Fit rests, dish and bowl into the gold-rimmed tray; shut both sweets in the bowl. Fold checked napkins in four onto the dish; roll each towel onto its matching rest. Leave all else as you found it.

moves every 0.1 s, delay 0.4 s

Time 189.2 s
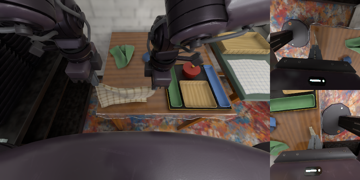C560 R520590302500600500499500400002e591502284 L467582302500600500500500600002e400501270 E500560

hold
hold
hold
hold
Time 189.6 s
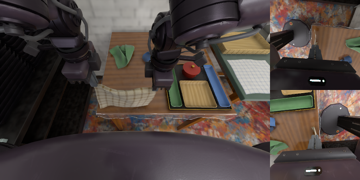C560 R520588300500600500499500400002e591501282 L467580300500600500500500600002e399501269 E500560

hold
hold
hold
hold
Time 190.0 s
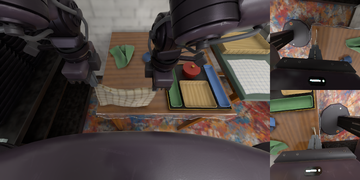C560 R520588300500600500499500400002e592501282 L467580300500600500500500600002e399501269 E500560

hold
hold
hold
hold
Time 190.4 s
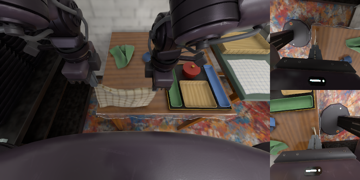C560 R520588300500600500499500400002e592501282 L467580300500600500500500600002e399501269 E500560

hold
R501503498 L500505498
R502508498 L499511498
R503512501 L498516501
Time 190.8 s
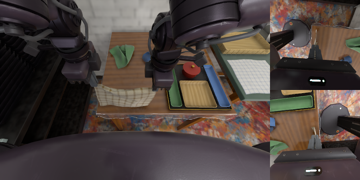C560 R520588300500600500499500400002e592501282 L467580300500600500500500600002e399501269 E500560

R503513505 L499517506
R502513510 L500515511
R501513516 L500513515
R501513518 L500513517
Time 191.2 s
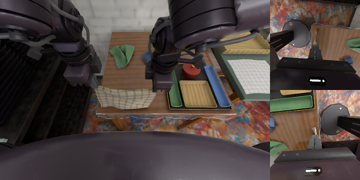C560 R521591300500600500499500400002e592502283 L467584300500600500500500600002e399502270 E500560

R501514517 L500513517e507502510
R500514515 L500514516e507502510
R500513513 L500515515e507504512
R500513512 L501516515
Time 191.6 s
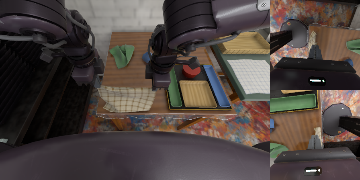C560 R521597306500600499499499400002e591504286 L466591306500600499500501600002e400504274 E500560

R501513513501500501500e495504506 L500516515
R501513513 L500516516
R500512513 L501516515
R500513512 L500516515
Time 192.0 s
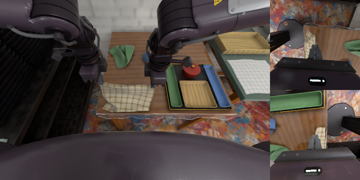C560 R522603312500600499499499400002e588507290 L466597313500600499500501600002e403506279 E500560

R500513512 L500515516
R501513512 L500516515
R500513512 L500516515
R500512513 L501516515
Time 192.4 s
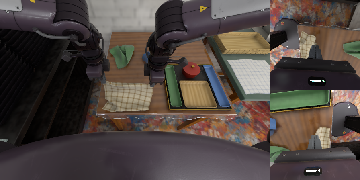C560 R521609318500600500499500400002e586510293 L466605320500600499500501600002e406509284 E500560

R501513513 L501516515
R501513512 L500515516
R500513512 L500515516e505516512
R500512513 L500516515
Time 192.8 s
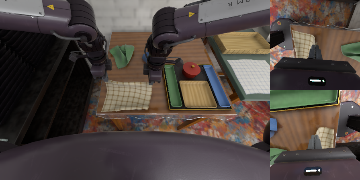C560 R521615324500600500499500400002e584513296 L466612328500600499500501600002e409512289 E500560

R500513512 L500516515
R500513512 L501516515
R501513512e489506507 L501516515e507516511
R501512513e489506506 L500516515e505520511
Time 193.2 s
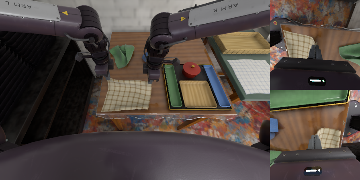C560 R522621330500600500499500400002e582516299 L466619335500600499500501600002e411517294 E500560

R500513513 L500516516e506518510
R500514514 L500515516e509513509
R501513516e492517509 L501514517
R501513517e494521509 L501513517
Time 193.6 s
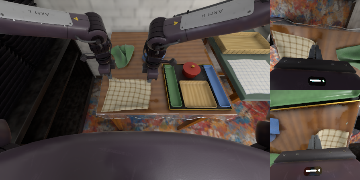C560 R522627336500600500499500400002e578520302 L466627342500600499500501600002e414523299 E500560

R500512518e492518508 L500511517
R500508514 L500508515
R500505509 L500505510e507510505
R500502504 L500502504e503508503
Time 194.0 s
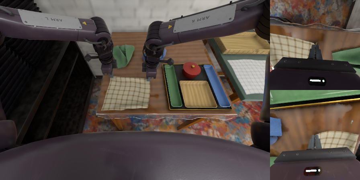C560 R522634343500600500499500400002e575525305 L467634349500600499500501600002e418529303 E500560

L500500500501500500500
hold
hold
R501500502 L500501499
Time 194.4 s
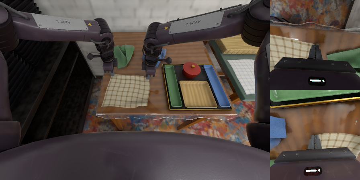C560 R522637349500600500499500400002e573530307 L467637355500600500500500600002e422533305 E500560

R501500505 L500501500
R501501507 L500501501
R502501508500500499500e495509503 L500502501
R502501509e496510503 L500503501
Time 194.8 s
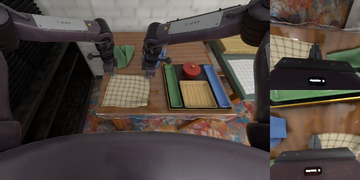C560 R522637349500600500499500400002e573530307 L467637355500600500500500600002e422533305 E500560

R502501510e495509503 L500503501
R501501508e495508503 L499503501
R501501505
hold
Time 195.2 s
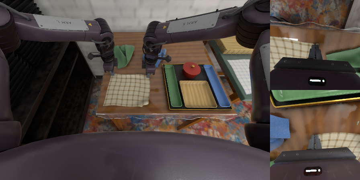C560 R522638353500600500499500400002e571531308 L467637356500600500500500600002e422534306 E500560

hold
hold
L499502500
R501501499
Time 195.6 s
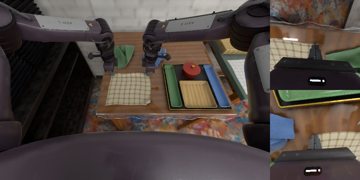C560 R522639356500600500499500400002e570534309 L467638357500600500500500600002e423534306 E500560

L499501499
R501502499
hold
hold
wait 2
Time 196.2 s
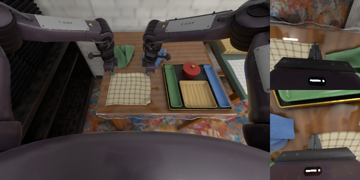C560 R523639356500600500499500400002e570534309 L467638357500600500500500600002e423534306 E500560

R501502501500499500540 L500501501500500500538
R501502505500499500540 L500501504
R501502507500500499540 L500501507
R501502508500501499540 L499501507
R500501507500500500535 L500501506
R500501506 L501499506
R500500505 L500499505
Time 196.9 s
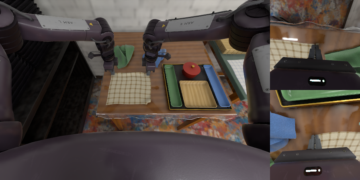C560 R523639358500600500500500400003e570535309 L467638358501600500500500600002e423534306 E500560

hold
R500501500
hold
hold
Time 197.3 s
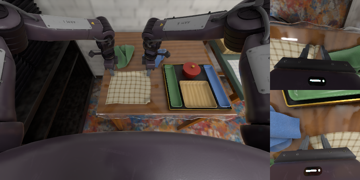C560 R523639361500600500500500400042e567536309 L467638361500600500500500600040e426535307 E500560

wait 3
R500497498 L501496499
R500494498 L501492498
R500489497 L500489497
R500487496 L499487495
R500489496 L500489496
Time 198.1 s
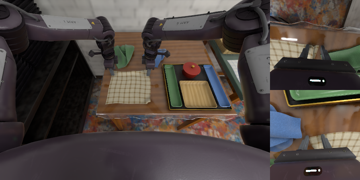C560 R523639361500600500500500400044e567536309 L467638362500600500500500600040e426535307 E500560

R500492497 L500492498
hold
R500498499
hold
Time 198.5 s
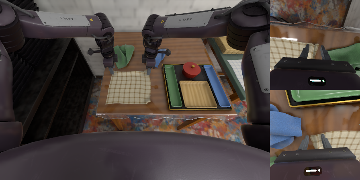C560 R523635360500600500500500400044e568533308 L467633361500600500500500600040e424532306 E500560

hold
R500500494500500500512 L500499494500500500516
R500500488 L501499488
R500499483 L501499483
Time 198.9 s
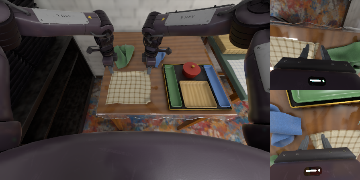C560 R523633360500600500500500400044e568532308 L467632360500600500500500600040e424532306 E500560

R500499480 L500499481500500501500
R499499478 L500499479
R499499479 L501500479
R499500479 L501500479
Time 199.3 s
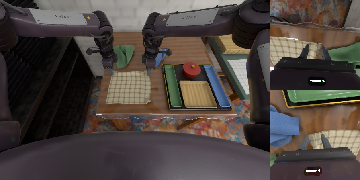C560 R522633357500600500500500400044e570532308 L467632357500600500500500600048e423532305 E500560

R499500478500501500500e507497497 L500500479e493497496
R499500478 L500500479
R499501479 L501501480
R499506483 L501506483
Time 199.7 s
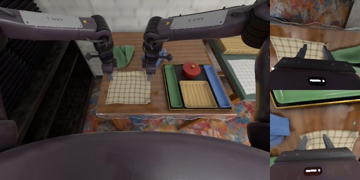C560 R522633348500600500500500400056e575531307 L467632349499600500500500600056e418531303 E500560

R500511488 L500512488
R500512493 L500513493
R500510497 L500509498
R500505499 L500504499
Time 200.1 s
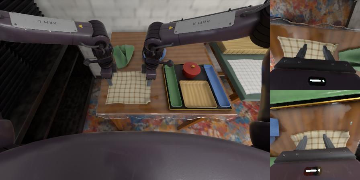C560 R521634339500600500499500400056e578530306 L467633340500600500500500600056e414530301 E500560

L500501499
hold
hold
hold
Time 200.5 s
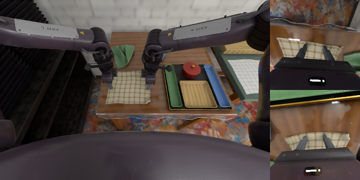C560 R521638337500600500499500400056e579532306 L467638338500600500500500600056e413532301 E500560

R500501499 L500501499
L500502499
R500501499 L500503499
L500503499
R500502499 L500504499
hold
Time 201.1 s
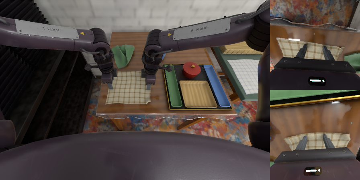C560 R521639337500600500499500400056e579533306 L467638338500600500500500600056e413533302 E500560

hold
L500503499
hold
hold
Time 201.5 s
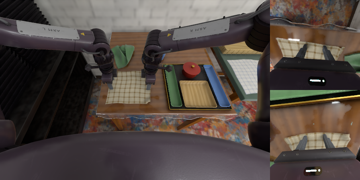C560 R521639337500600500499500400056e578533307 L467638338500600500500500600056e413533302 E500560

hold
R501502499500500501495 L500503499499500500495
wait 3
R500502499500500500495 L500503498500501500495
hold
R500502499500500500495 L500502498499500500495
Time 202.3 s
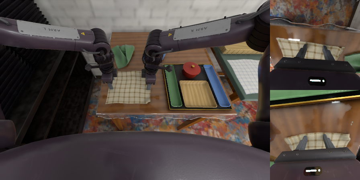C560 R521639337500600500499500400056e579533307 L467638338500600500500500600056e414533302 E500560

hold
R501502499500500500495 L500503499500500500495
hold
R500501499500500500495 L500502498499500500495
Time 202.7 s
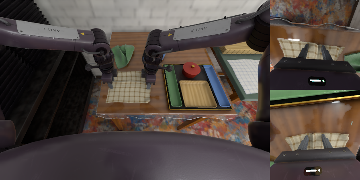C560 R521639337500600500499500400047e579533307 L467638338500600500501500600046e413533302 E500560

R500502499
R500502499500500500495 L500502498500500500495
hold
R501502499500500500495 L499502498500500500495
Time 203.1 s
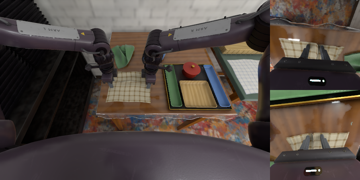C560 R521639337500600500499500400037e579533307 L467638339500600500501500600036e413533302 E500560

hold
R501502499500500500495 L499502499499500500495
hold
R501502499500500500495 L500503498500500501495
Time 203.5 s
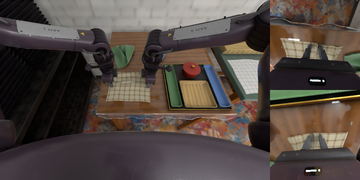C560 R521639337500600500499500400027e579533307 L467638338500600500501500600027e413533302 E500560

hold
R501502499500500500496 L500503498500500500496
L500502498
R500503499500500500497 L499502498499500500497
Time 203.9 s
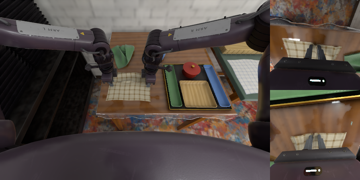C560 R521639337500600500499500400018e579533307 L467638339500600500501500600017e413533302 E500560

hold
R501502499500500500497 L500503499500501500497
hold
L499503498
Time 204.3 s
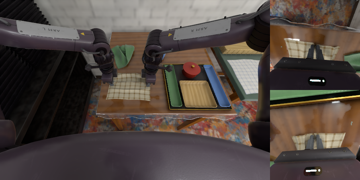C560 R521639337500600500500500400010e579533307 L467638338500600500500500600008e413533302 E500560

L499503498499500501505
hold
R501502499500500500505
L499503498500500500500
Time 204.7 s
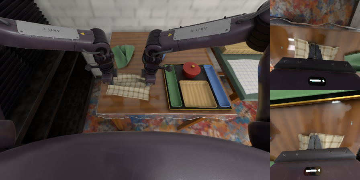C560 R521639337500600500500500400002e579533307 L467638339500600500501500600002e413533302 E500560

hold
R501503499
hold
R501502499
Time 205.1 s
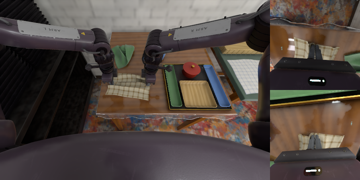C560 R521639337499600500500500400002e579533307 L467638338500600500501500600002e414533302 E500560

hold
L499504498
hold
hold
L499503498
R501503499
hold
R501502499
L499504498
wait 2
R501497499 L499499498
R501492499 L499494498
R501486500 L499486499
R501481499 L500480499
R501479499500501499500 L500479499
R502479500 L500480499
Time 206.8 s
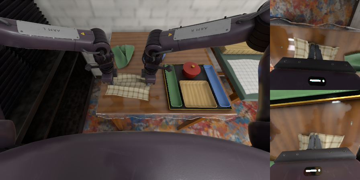C560 R521638337499600500500500400002e579533306 L467638338500600500501500600002e413533302 E500560

R501480501 L499480500
R501480500 L499480500500499500500
R501480500 L499480499
R501479500e499488496 L500480499e502488497
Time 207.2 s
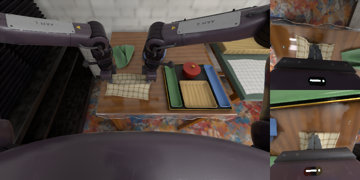C560 R521630337500600500499500400002e581528304 L467630338500600500501500600002e412529300 E500560

R501480500e498488496 L500479499
R501480499 L499480500
R501480500 L499480499
R502480500 L500480500
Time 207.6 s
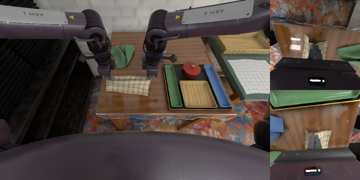C560 R521622338500600500499500400002e582525303 L467622338500600500500500600002e411526298 E500560

R501484500 L500485499
R501490500 L500490499
R501495500 L499495499
R501498499
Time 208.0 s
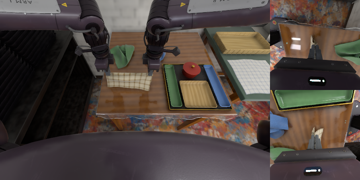C560 R522613338500600500499500400002e582520301 L467614338500600500500500600002e410521296 E500560

hold
hold
hold
hold
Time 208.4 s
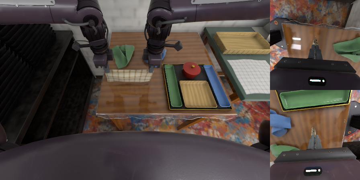C560 R522608338500600500499500400002e582518300 L467609338500600500500500600002e410519295 E500560

hold
hold
hold
hold
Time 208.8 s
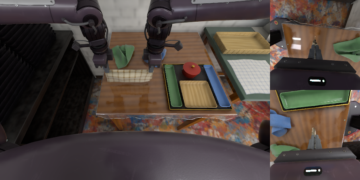C560 R522608338500600500499500400002e582518300 L467609338500600499500501600002e410519295 E500560

hold
hold
hold
hold
